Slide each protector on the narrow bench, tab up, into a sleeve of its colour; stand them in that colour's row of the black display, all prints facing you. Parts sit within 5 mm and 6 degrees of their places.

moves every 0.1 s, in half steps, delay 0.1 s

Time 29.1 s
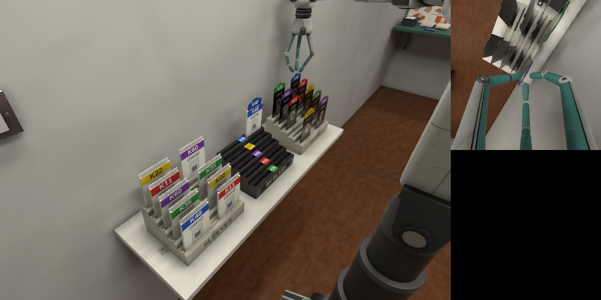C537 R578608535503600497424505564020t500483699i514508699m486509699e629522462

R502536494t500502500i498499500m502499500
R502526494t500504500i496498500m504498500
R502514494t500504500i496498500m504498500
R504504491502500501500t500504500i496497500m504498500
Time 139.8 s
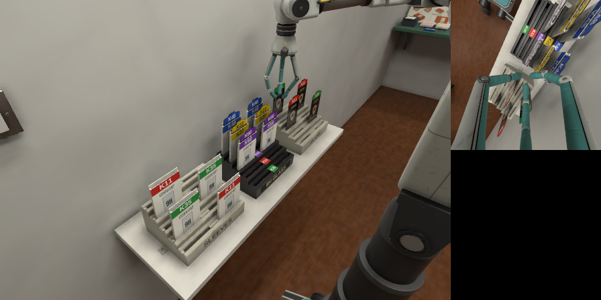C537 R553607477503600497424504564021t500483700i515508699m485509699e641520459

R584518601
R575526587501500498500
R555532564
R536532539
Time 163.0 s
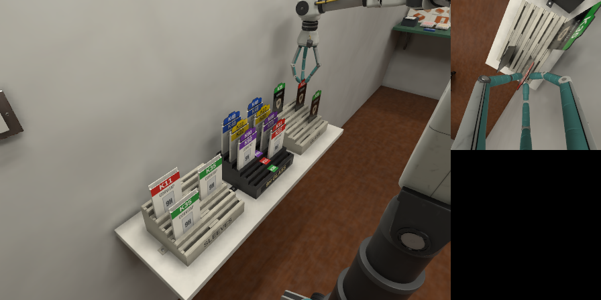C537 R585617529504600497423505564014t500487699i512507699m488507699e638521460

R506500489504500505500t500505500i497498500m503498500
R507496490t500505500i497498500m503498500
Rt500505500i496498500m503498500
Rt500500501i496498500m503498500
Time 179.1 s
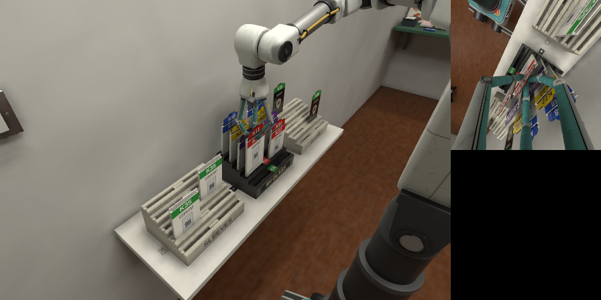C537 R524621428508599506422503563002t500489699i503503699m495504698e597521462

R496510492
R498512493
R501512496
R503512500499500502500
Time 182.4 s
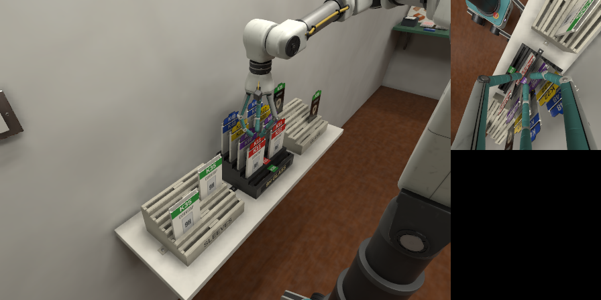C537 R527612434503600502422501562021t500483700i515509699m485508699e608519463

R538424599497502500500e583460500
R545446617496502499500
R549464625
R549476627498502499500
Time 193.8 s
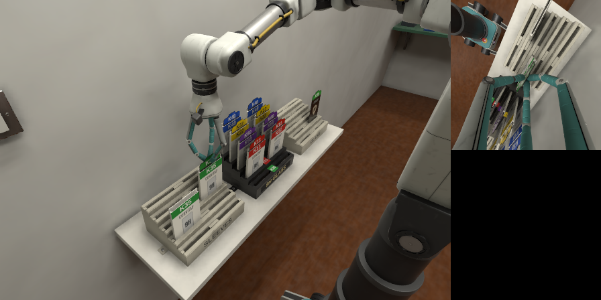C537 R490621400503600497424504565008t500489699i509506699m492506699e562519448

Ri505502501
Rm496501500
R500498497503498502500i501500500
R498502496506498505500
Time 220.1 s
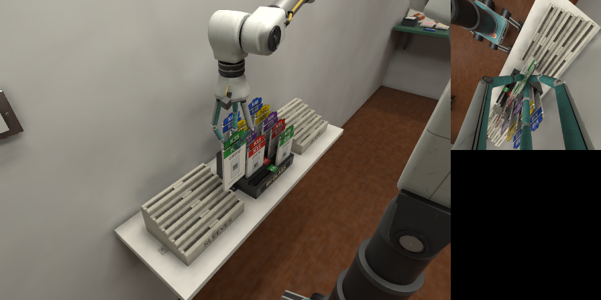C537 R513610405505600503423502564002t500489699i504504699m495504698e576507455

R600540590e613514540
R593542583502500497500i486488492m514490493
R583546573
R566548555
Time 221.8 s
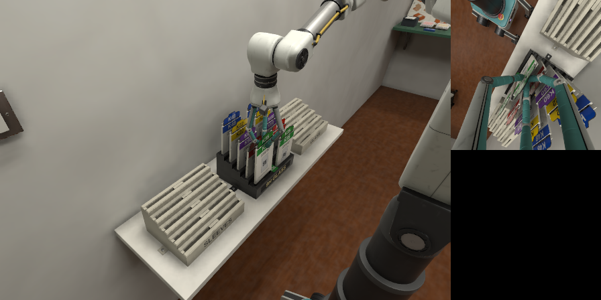C537 R532625423507600504423503563002t500489699i504504699m495504698e598515462

R496510492
R496510492i487488493
R498510493
R500510497499500502500
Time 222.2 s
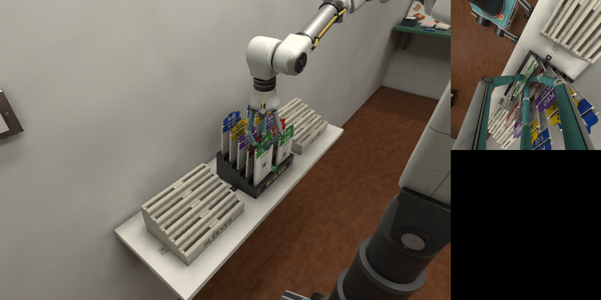C537 R531627422508600504423504563002t500489699i504504699m495504698e597516462

R503510500
R504510501498500503500
R506510502498500503500
R505510504498500503500
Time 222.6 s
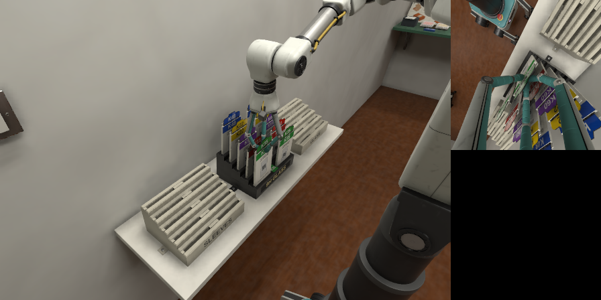C537 R531629422507600503423503563002t500489699i504504699m495504698e598518462

R505510504498500503500
R505510504498500503500
R505510504496500502500
R505510504496500502500
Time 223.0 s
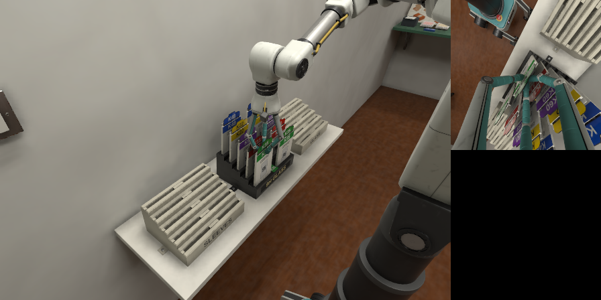C537 R532631423505600501423503563002t500489699i504504699m495504698e601519462

R505510504498500503500
R504510501
R506510499
R505512496499500502500e509500502
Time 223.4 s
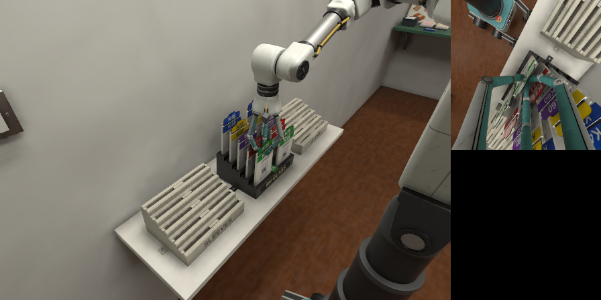C537 R533633424504600499423503563002t500489699i504504699m495504698e603520463

R504512498500500503500e509500502
R502512497500500503500e509502502
R502508497t500507498i494494497m508495497e507508500
R502506497t500499500i500500501m500500501
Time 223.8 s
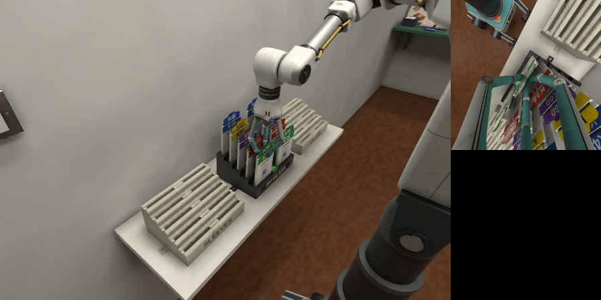C537 R533635424502600499423502563002t500489699i504504699m495504698e603521463

R501504498i501500500m499500500
Rt500499500i501500500m499500500
Rt500499499i502501499m498501499
R500498497t500498499i502501499m498501499
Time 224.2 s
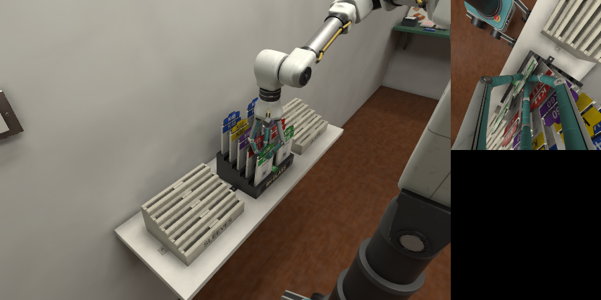C537 R533636424502600499423502563008t500486699i506506699m493506698e603521463

Rt500494500i509504500m494503500
Rt500496500m494503501
Rt500499500m495502501
R500488497t500501500i502500500
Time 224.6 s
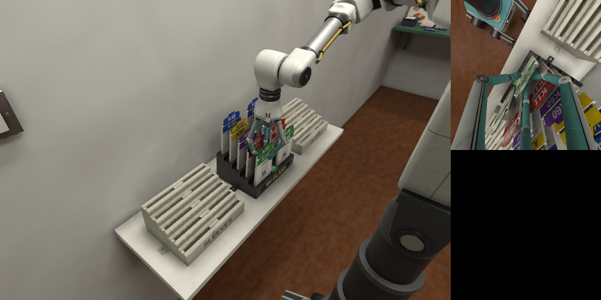C537 R533636424502600499423502563021t500482699i514509699m487508699e603521463

R501468496
R500438497
R501406496m499500500
R500380497t500494500i506503500m493503500e532434501
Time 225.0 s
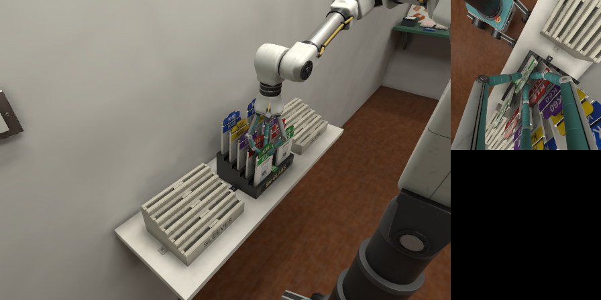C537 R533628424502600499423502563021t500483699i515509699m486508699e605518463

R501364496t500488500i511506500m489506500e536426499
R501362496t500486500i513507500m487507500e531426496
R501370496e534434495
R501390496e526448495
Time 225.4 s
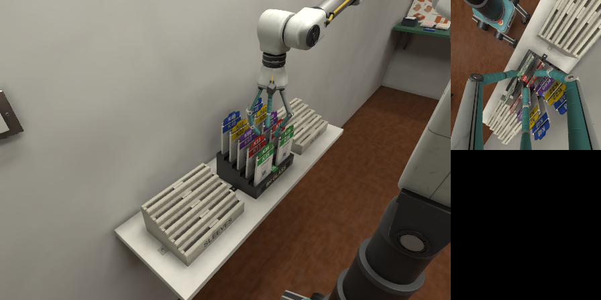C537 R533605424501600499423501563053t500467699i529516699m472516699e610506462

R500416497i501501500e521464496
R500444497e515474496
hold
R500486497
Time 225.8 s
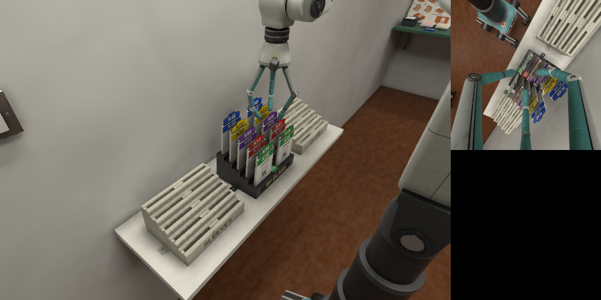C537 R533596424502600499423502563053t500467699i529517699m471516699e612501462

hold
R500496497500500500500
hold
hold
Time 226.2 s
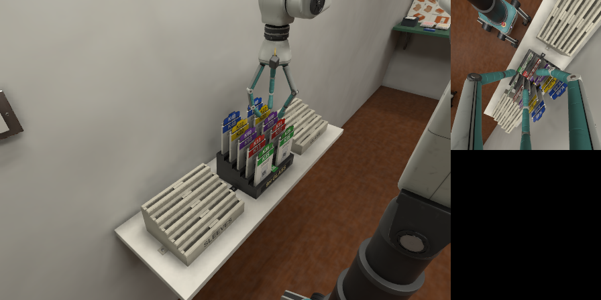C537 R533596424502600499423502563053t500467699i529517699m471516699e612500462

hold
hold
hold
hold
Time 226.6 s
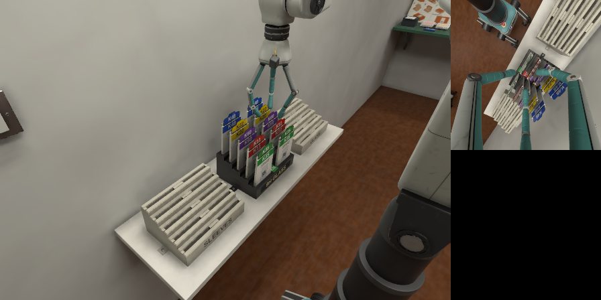C537 R533596424502600499423502563053t500467699i529517699m471516699e612500462

hold
hold
hold
hold
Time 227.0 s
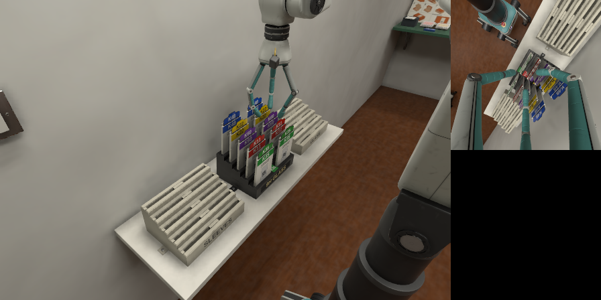C537 R533596424502600499423502563053t500467699i529517699m471516699e612500462

done
